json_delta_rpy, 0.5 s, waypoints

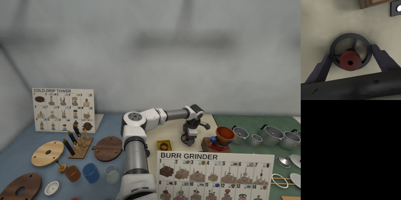R 786 -199 797, 1 0 -100, -100 -3 -1, 85. Base. Camera 257 6 1483, 80 5 -60, 6 -100 0

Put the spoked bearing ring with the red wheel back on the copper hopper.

{"arm": {"position": {"x": -24.3, "y": -35.5, "z": 184.0}, "grip": 0.69}, "base": {"forward": -0.1, "left": -0.1, "turn_left": 0.0}}
